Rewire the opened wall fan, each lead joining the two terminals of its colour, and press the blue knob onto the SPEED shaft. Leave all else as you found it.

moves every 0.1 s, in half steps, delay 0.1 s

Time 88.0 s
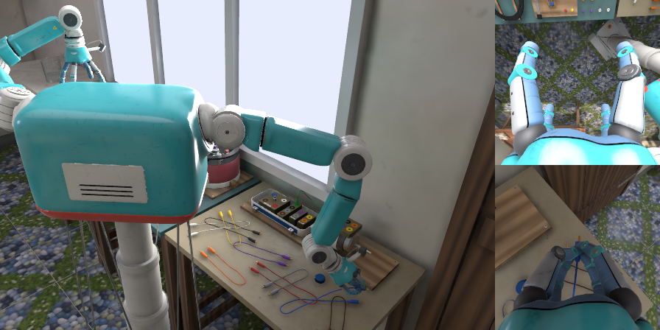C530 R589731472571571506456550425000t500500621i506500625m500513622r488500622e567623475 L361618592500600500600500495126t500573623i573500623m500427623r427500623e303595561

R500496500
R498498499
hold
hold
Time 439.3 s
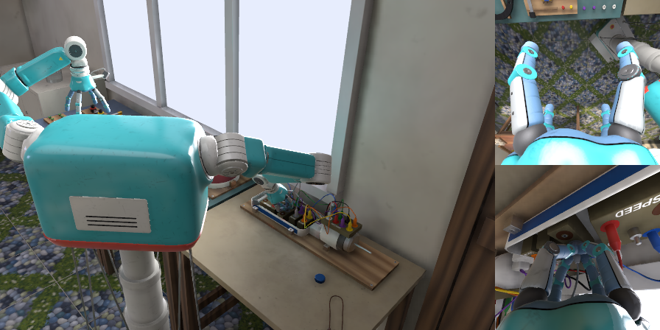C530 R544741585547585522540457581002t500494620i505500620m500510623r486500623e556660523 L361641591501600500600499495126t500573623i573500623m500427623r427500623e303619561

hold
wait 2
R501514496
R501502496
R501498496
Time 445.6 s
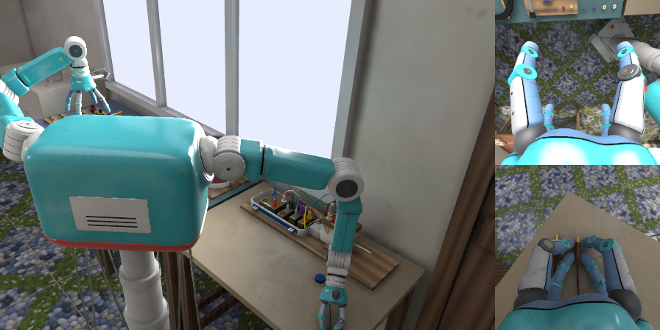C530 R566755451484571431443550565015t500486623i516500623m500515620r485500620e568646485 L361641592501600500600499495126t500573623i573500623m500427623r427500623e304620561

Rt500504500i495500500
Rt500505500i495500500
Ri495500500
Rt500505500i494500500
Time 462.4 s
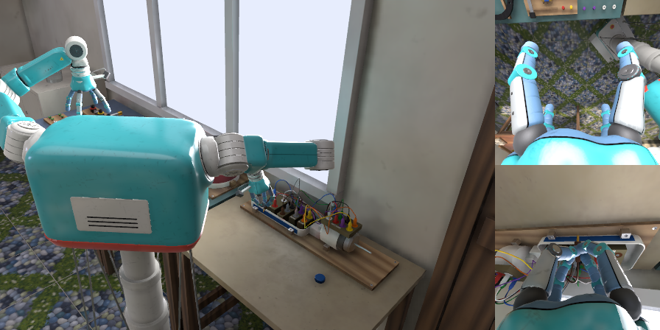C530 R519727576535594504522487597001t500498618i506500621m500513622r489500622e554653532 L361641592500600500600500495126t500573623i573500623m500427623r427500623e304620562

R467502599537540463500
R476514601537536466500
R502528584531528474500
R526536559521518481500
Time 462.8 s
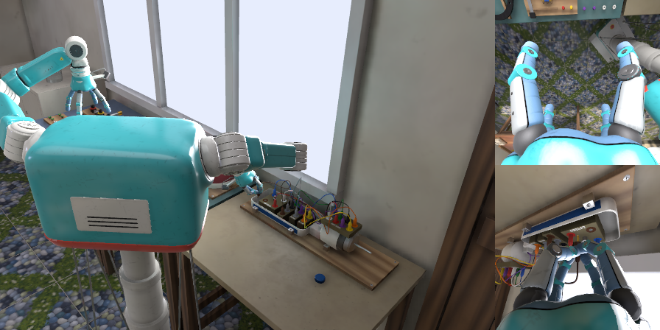C530 R515730597559580514539456581001t500498618i506500621m500513622r489500622e537663546 L361641592500600500600500495126t500573623i573500623m500427623r427500623e304620561

R536532531512508492500
R532522512505502497500
hold
R504502498
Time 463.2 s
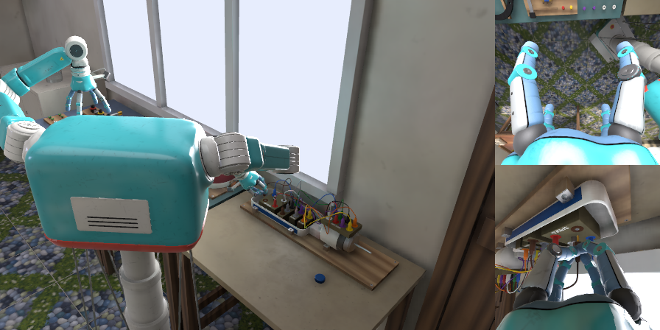C530 R521735602563576516540450577001t500498618i506500621m500513622r489500622e535665546 L361641592500600500600500495126t500573623i573500623m500427623r427500623e304620561

hold
hold
hold
R498500499498494490500e488498511
R498504499496490478500
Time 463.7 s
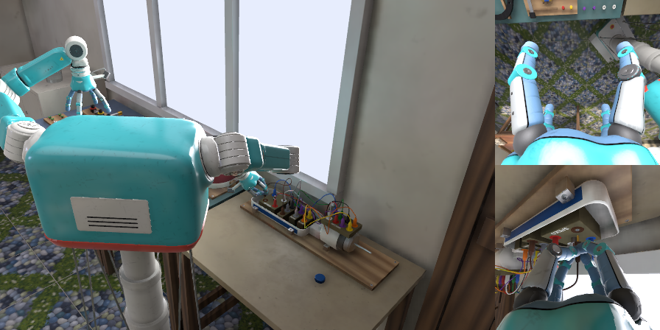C530 R521735602565574517538450578001t500498618i506500621m500513622r489500622e534665547 L361641592500600500600500495126t500573623i573500623m500427623r427500623e304620561

R497506500495490475500
R497506500496492480500
R500502500498494487500
hold
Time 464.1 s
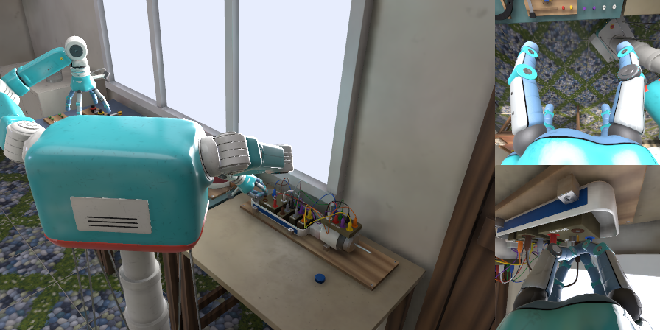C530 R521737602574565519525448581001t500498618i506500621m500513622r489500622e529667550 L361641592500600500600500495126t500573623i573500623m500427623r427500623e304620561

R500502497
R500506497
R500510497
R501508498
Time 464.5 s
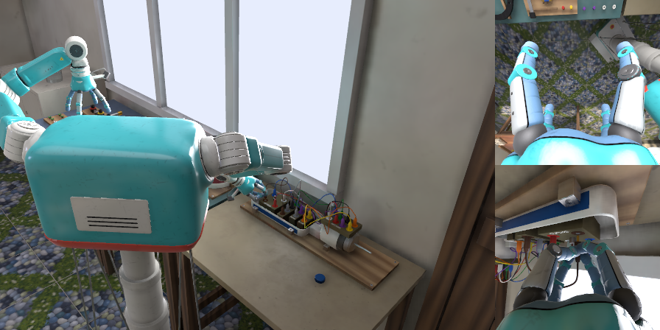C530 R521738602574564519525448581001t500498618i506500621m500513622r489500622e528668549 L361641592500600500600500495126t500573623i573500623m500427623r427500623e304620561

R498508499
R498506499
hold
R501504498
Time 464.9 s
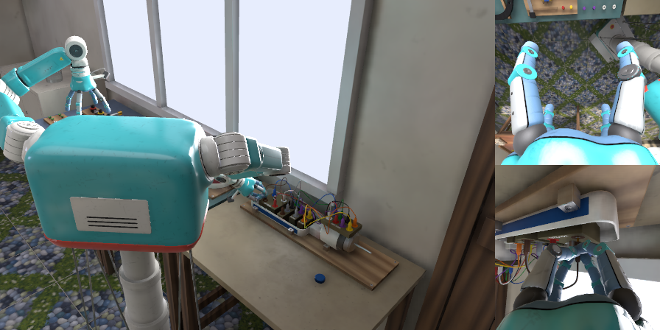C530 R521739602574564519525447581001t500499618i506500620m500513622r489500622e527668549 L361641592500600500600500495126t500573623i573500623m500427623r427500623e304620561

hold
hold
Ri464500461
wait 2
R500500497500500500500
R500500497501500498500
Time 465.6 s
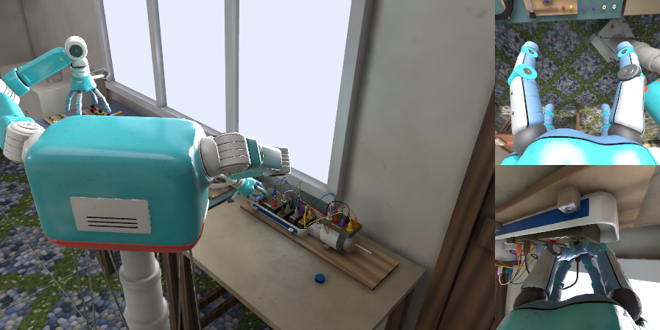C530 R521740602574564519525447581001t500499618i506500620m500513622r489500622e527669549 L361641592500600500600500495126t500573623i573500623m500427623r427500623e304620561

R500504497
R500510497
R500516497
R500520497
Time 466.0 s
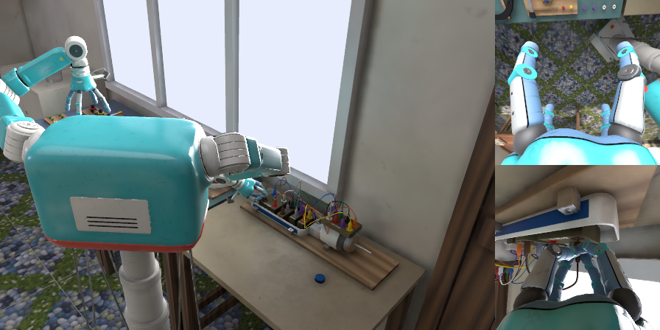C530 R521740602575563520524446581001t500499618i506500620m500513622r489500622e526669549 L361641592500600500600500495126t500573623i573500623m500427623r427500623e304620561

R501522498499500502500m500461462
R500522497
R498522496m500461461r540500459
R500524497
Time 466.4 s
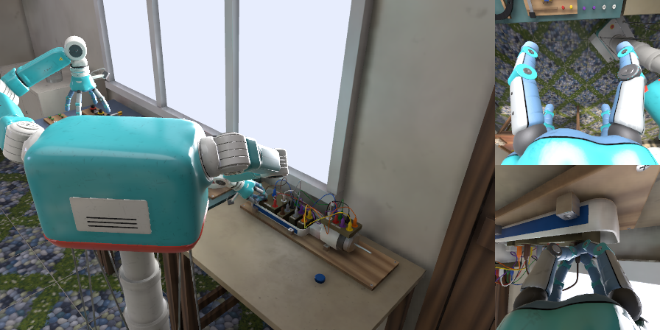C530 R521742602576562519524445580001t500499618i506500620m500513622r488500622e525671549 L361641591501600500600499495126t500573623i573500623m500427623r427500623e304620561

R500524497
hold
hold
R500512497
R500502497
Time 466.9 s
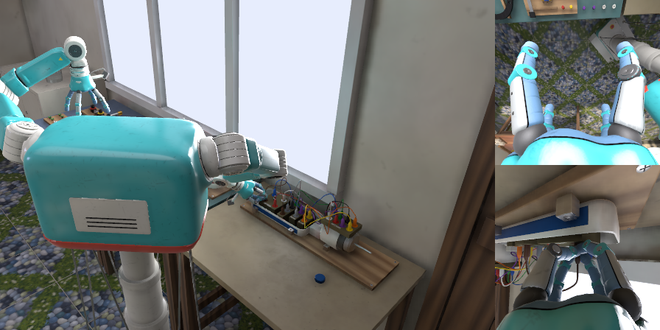C530 R521742602576562520524445580001t500499618i506500620m500513622r488500622e525671549 L361641591501600500600499495126t500573623i573500623m500427623r427500623e304620561

R500496497
R500494497
R500494497
Rt500517485i470500472m500467473r533500471
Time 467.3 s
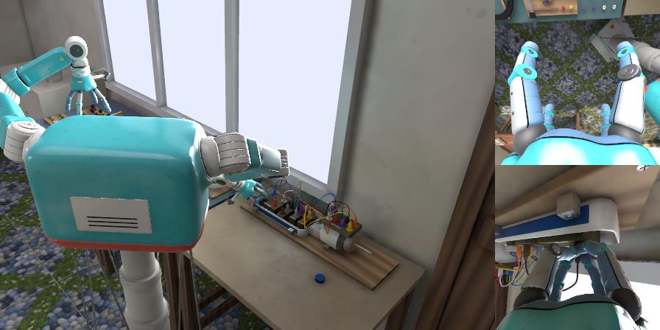C530 R521742602575563519524447581001t500499618i506500620m500513622r489500622e526670549 L361641592500600500600500495126t500573623i573500623m500427623r427500623e304620562

R498496499t500506496i488500493m500487493r513500493
R498498499t500499500i501500500m500501500r499500500
Rt500498500i502500500m500502500r498500500
Rt500497500i502500500m500502500r497500500
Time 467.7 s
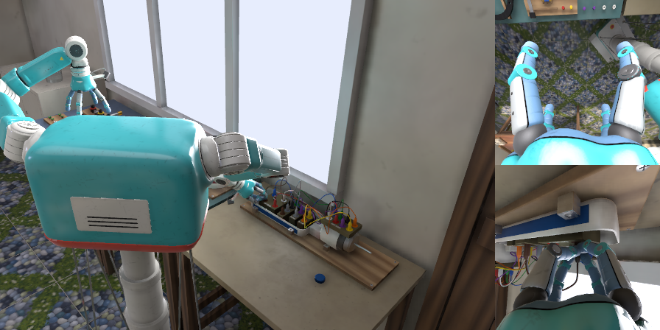C530 R521742602575564519525447581005t500497619i509500622m500515622r486500623e526670549 L361641592500600500600500495126t500573623i573500623m500427623r427500623e304620562

Rt500496500i502500499m500503499r497500499
Rt500491502i506500500m500505500r495500500
Rt500489503i507500501m500507500r494500500
Rt500491503i508500502m500505501
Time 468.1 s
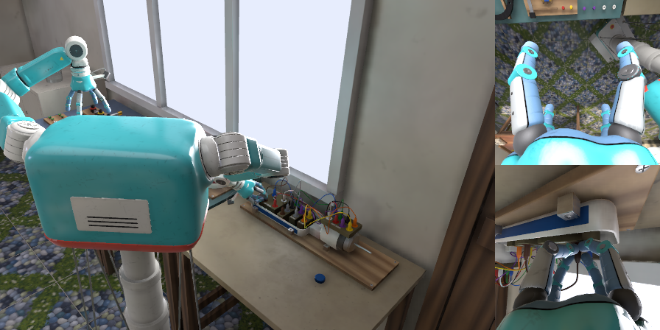C530 R521742602575563519524447581015t500490620i512500621m500519622r482500622e526670549 L361641592500600500600500495126t500573623i573500623m500427623r427500623e304620562

Rt500494502i508500503m500500501r500500501
Rt500495502i509500503m500497501
Rt500495502i509500503r502500500
Rt500494502i510500503
Rt500494502i510500503
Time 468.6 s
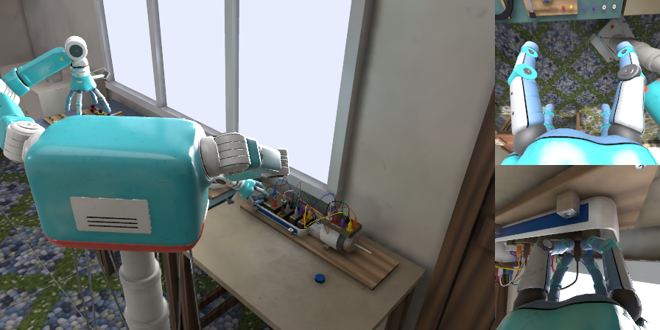C530 R521741602575563519524446581022t500484622i515500622m500520623r481500623e526670549 L361641592500600500600500495126t500573623i573500623m500427623r427500623e304620561

Ri510500503
Rt500494502i509500503
R498502496i509500503
R488494492t500494503
R478482483i509500503e502492504
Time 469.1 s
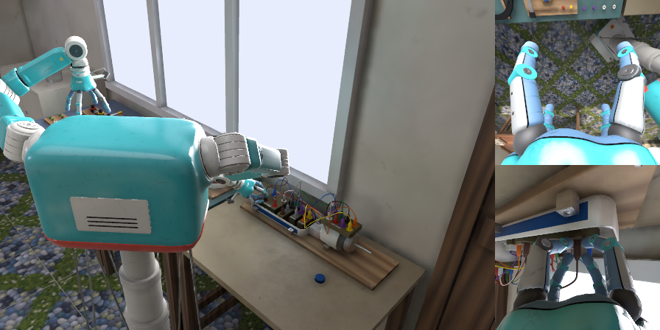C530 R520740602575563519524446581025t500481623i520500623m500519623r481500623e526670549 L361641592500600500600500495126t500573623i573500623m500427623r427500623e304620561

R477468453499500504500t500496502e526486494
R490458426499502510500t500502499i498500500e553482475
R518472402500504518500t500504498i494500498e580482450
R545486393499506523500t500499498i497500498m500504500r496500500e593478430
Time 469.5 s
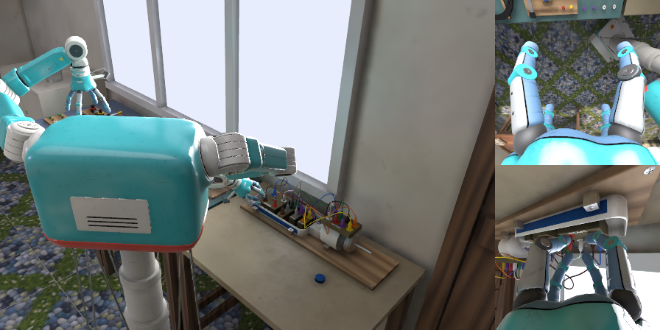C530 R519734588570569518529449581026t500479624i524500625m500519623r481500623e537666544 L361641592500600500600500495126t500573623i573500623m500427623r427500623e304620562

R559498392499508526500t500489499i508500498m500512500r487500500e596472417
R562500395499508528500m500512500e593460408
R563504396498508530500e585448402
R565502397498508533500e576434397
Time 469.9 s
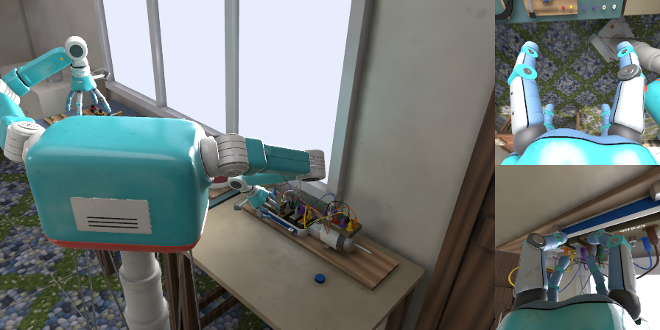C530 R531735565555582514543457579047t500469623i530500623m500530623r470500623e557658524 L361641592500600500600500495126t500573623i573500623m500427623r427500623e304620562

R563504396497510534500e566420396
R562504398497510534500
R565502397495510533500
R565504397495510533500
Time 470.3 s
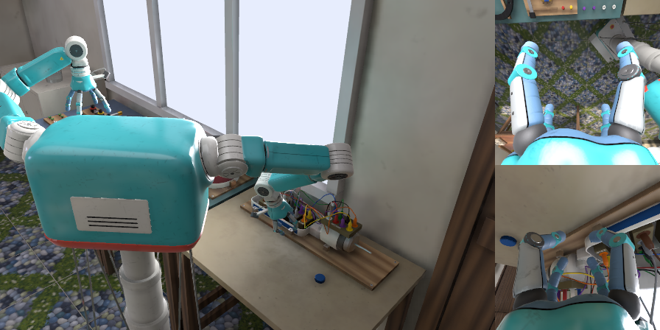C530 R545736543534594509558472576049t500468623i531500623m500531623r469500623e568639503 L361641592500600500600500495126t500573623i573500623m500427623r427500623e304620562

R565504397495510533500
R565504397494510532500
R562508398494508529500
R561516402495508527500
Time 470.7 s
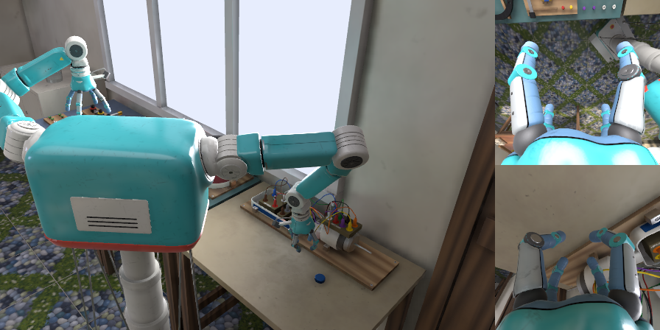C530 R558738520513599503568489573050t500468623i531500623m500531623r469500623e569621490 L361641592500600500600500495126t500573623i573500623m500427623r427500623e304620562

R553530414496508523500
R545542430497506516500
R525544458498502509500
R509534484
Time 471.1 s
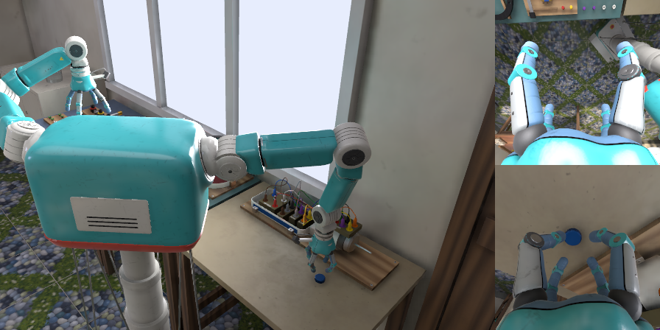C530 R567746506500600500571500570050t500468623i531500623m500531623r469500623e569622488 L361641592500600500600500495126t500573623i573500623m500427623r427500623e304620562

R500518497
hold
hold
hold
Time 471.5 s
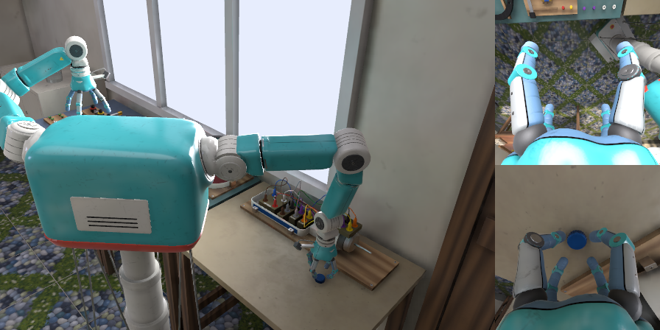C530 R567749505500600500571500570050t500468623i531500623m500531623r469500623e569625488 L361641592500600500600500495126t500573623i573500623m500427623r427500623e304620561

hold
hold
hold
R498506499
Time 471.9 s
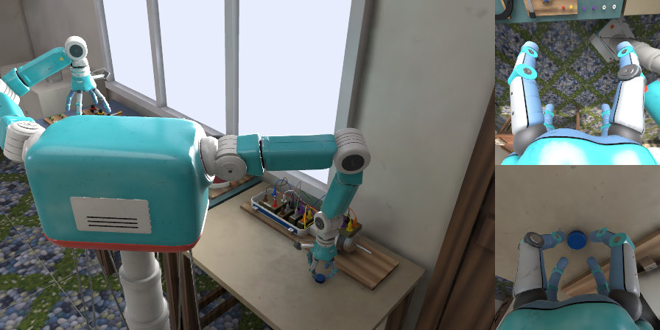C530 R567749505500600500571500570050t500468623i531500623m500531623r469500623e569625488 L361641592500600500600500495126t500573623i573500623m500427623r427500623e304620561

R498516499
R500526497
R500530497
R498526499500502500500
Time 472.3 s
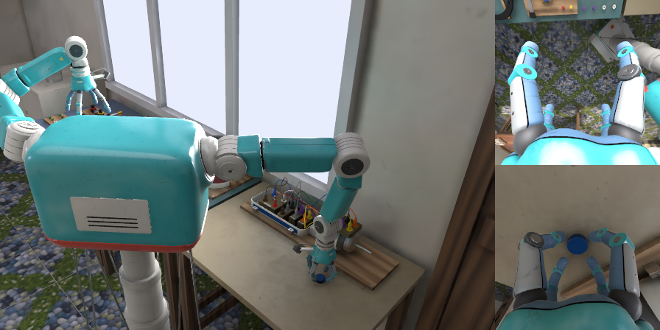C530 R567754505500600500571500570050t500468623i531500623m500531623r469500623e570630488 L361641592500600500600500495126t500573623i573500623m500427623r427500623e304620561

R500516500
hold
R501500498
Rt500504500i497500500m500496500r504500500
Rt500505500i496500500m500495500
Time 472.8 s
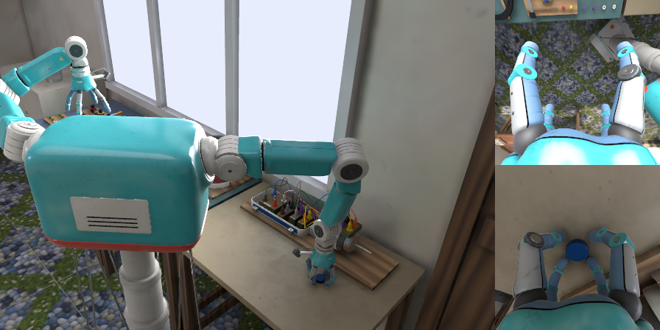C530 R567756505500600500572500570049t500468623i531500623m500531623r469500623e570632489 L361641592500600500600500495126t500573623i573500623m500427623r427500623e304620561

Rm500495500r504500500
Rt500505500i496500500m500495500r504500500
Rt500505500i496500500m500495500r504500500
Ri496500500m500495500r504500500
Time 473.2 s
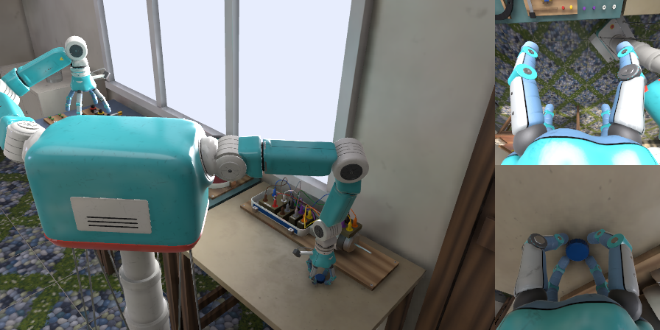C530 R567756505500600500572500570038t500474623i527500623m500526623r473500623e570632489 L361641592500600500600500495126t500573623i573500623m500427623r427500623e304620561

Rt500505500i496500500m500495500r504500500
Rt500505500i496500500m500495500r504500500
Rt500499500i496500500m500499500r505500500
Rt500499500i496500501r499500500
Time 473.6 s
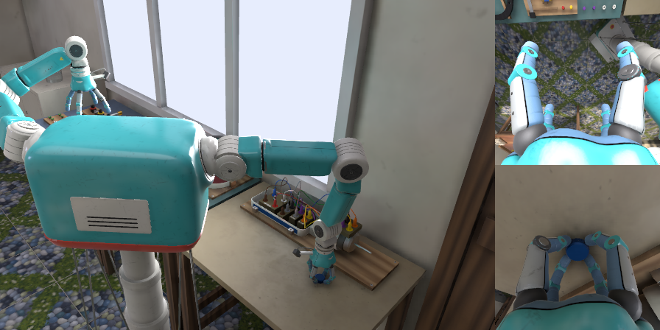C530 R567756505500600500572500570032t500478624i523500623m500524624r477500623e570632489 L361641592500600500600500495126t500573623i573500623m500427623r427500623e304620561

Rt500505498i497500499m500494498r504500498
Rt500511496i489500495m500486494r512500495
Rt500515494i483500491m500479491r520500491
Rt500515493i481500490m500478489r520500490
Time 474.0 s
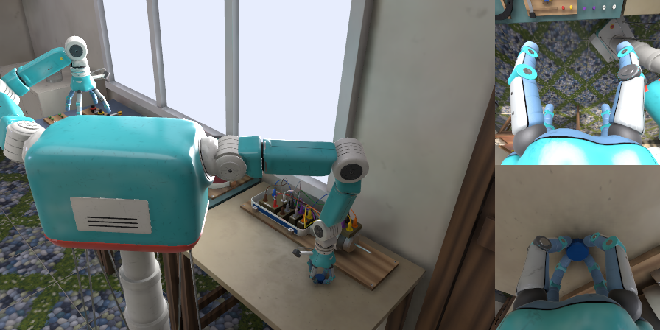C530 R567756505500600500572500570029t500479623i521500622m500522623r478500623e570632489 L361641592500600500600500495126t500573623i573500623m500427623r427500623e304620561

Ri482500491m500479490r519500491
hold
hold
R500482500i483500492
R497460503
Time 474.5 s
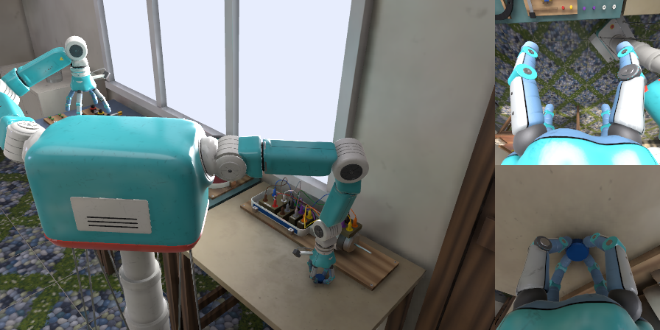C530 R567756505500600500572500570028t500480623i520500622m500522623r478500622e570631489 L361641592500600500600500495126t500573623i573500623m500427623r427500623e304620561

R485432514
R471412528
R452412549
R438424563
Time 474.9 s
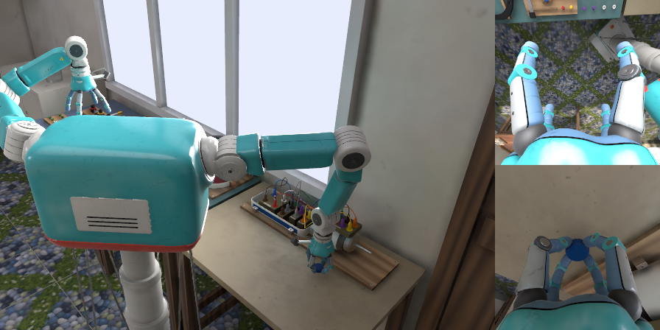C530 R563741509500600500572500570028t500480623i520500622m500522623r478500622e569618488 L361641592500600500600500495126t500573623i573500623m500427623r427500623e304620562

R429438573
R423448579
R426454582
R430454587
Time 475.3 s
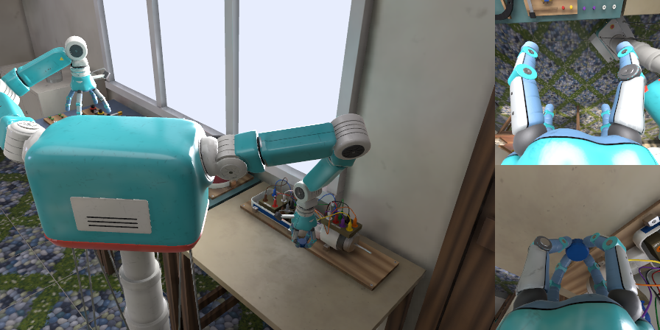C530 R547729526500600500572500569028t500480623i520500622m500522623r478500622e568617491 L361641592500600500600500495126t500573623i573500623m500427623r427500623e304620561

R439454595
R446456599e502536549
R456458602e497536561
R464458609502498501500e495534564
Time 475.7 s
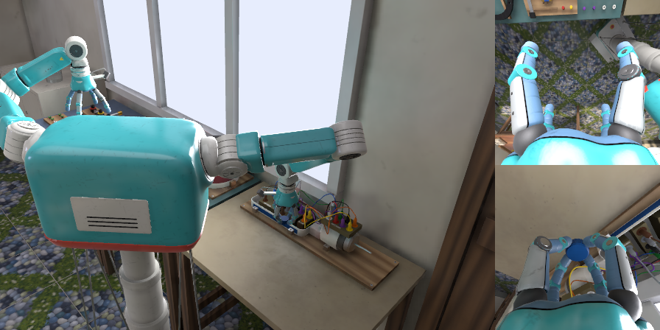C530 R535720546500600500572500569028t500480623i520500622m500522623r478500622e569624501 L361641592500600500600500495126t500573623i573500623m500427623r427500623e304620562

R471460610e489536567
R475460611e486532575
R480462612e477532578
R483462615
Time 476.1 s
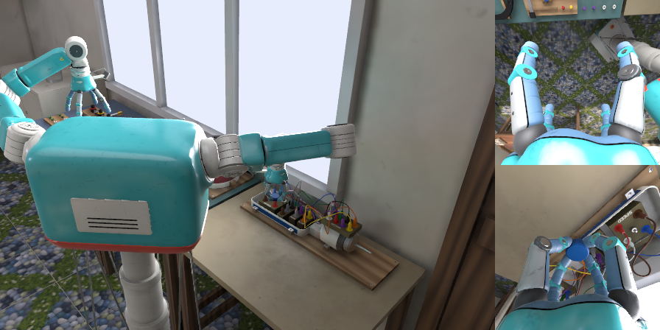C530 R529711570499600500572500570028t500480623i520500622m500522623r478500622e565631517 L361641592500600500600500495126t500573623i573500623m500427623r427500623e304620562

R488470614
R500478616
R518500608
R535522594i484501493m501479490r519501491
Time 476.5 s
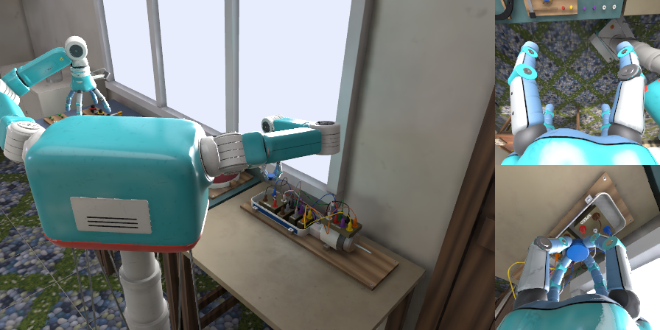C530 R527706595499600500572501570028t500480623i520500622m500522623r478500622e557637533 L361641592500600500600500495126t500573623i573500623m500427623r427500623e304620561

R540550567
R534570543
R522576517
R508568499
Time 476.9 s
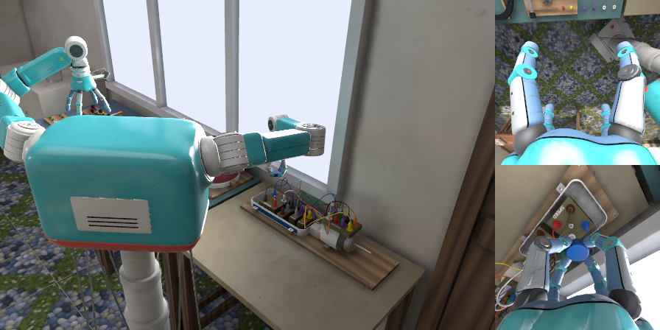C530 R535718608499600500572501570028t500480623i521500622m500522623r478500622e550646541 L361641592500600500600500495126t500573623i573500623m500427623r427500623e304620561

R497556482
R492544472e505514488
R490532472
R493524478i483500491
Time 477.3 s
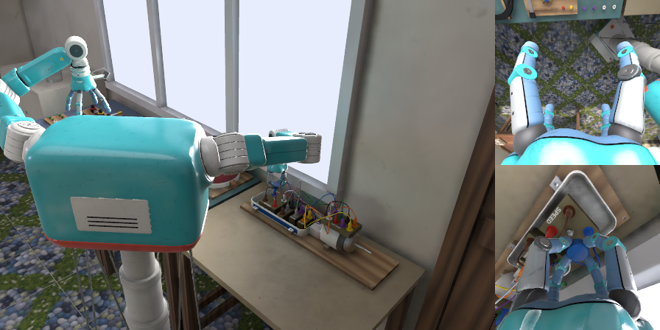C530 R534730605499600500572500570028t500480623i521500622m500522623r478500622e550650539 L361641592500600500600500495126t500573623i573500623m500427623r427500623e304620561

R495518488
R497510495
R497504497
hold
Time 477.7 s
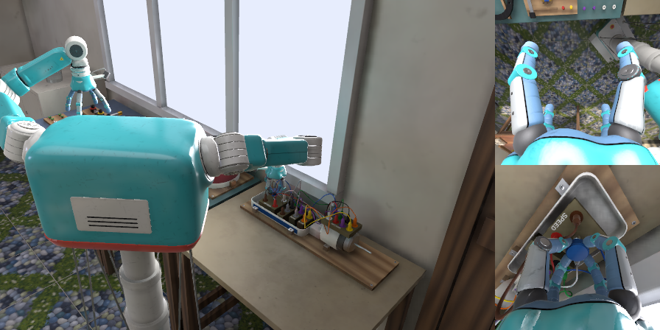C530 R533734603499600500572500570028t500480623i520500622m500522623r478500622e550652538 L361641592500600500600500495126t500573623i573500623m500427623r427500623e304620561

hold
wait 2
R501504498t500522487i472500482m500469480r530500481
R504510498t500532477i461500467m500458464r541500466
R503510497t500533476i460500465m500457462r542500464
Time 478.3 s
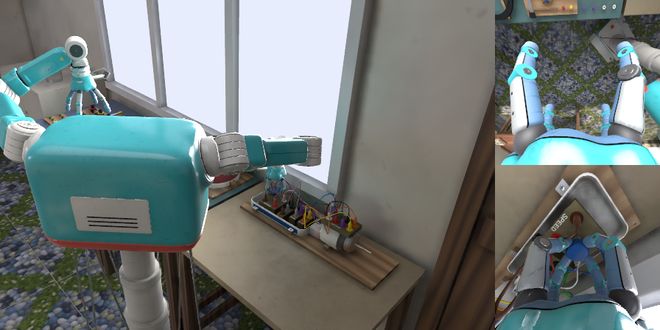C530 R533735603499600500571500570027t500480623i520500622m500521623r479500622e550653538 L361641592500600500600500495126t500573623i573500623m500427623r427500623e304620561

R501506498r542500464
R498504499i460500466m500457463
R498506499
R501506498
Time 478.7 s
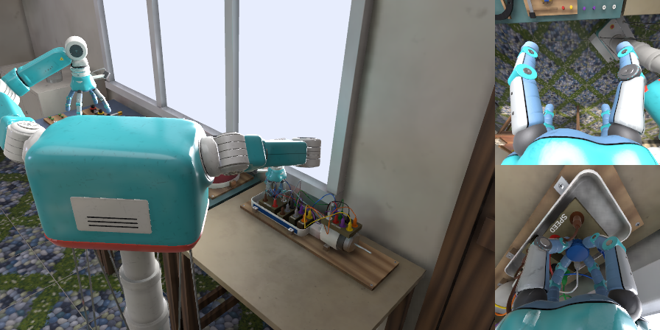C530 R533737603499600500572500570026t500481622i519500621m500521622r479500622e549654538 L361641592500600500600500495126t500573623i573500623m500427623r427500623e304620561

R501504498
R498502499
R498500499
hold
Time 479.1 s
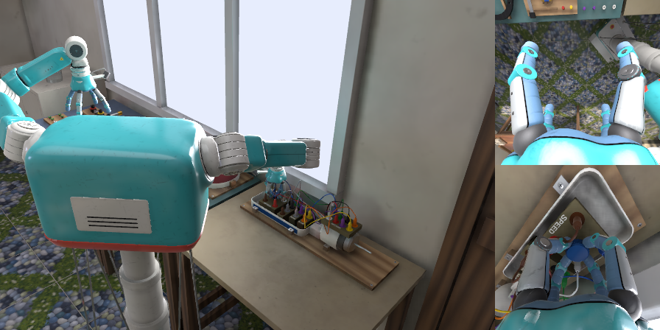C530 R534738603500600500572500570026t500481622i519500621m500521622r479500622e549654539 L361641592500600500600500495126t500573623i573500623m500427623r427500623e304620561

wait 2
R498502499
R498508499
R498510499
R498510499
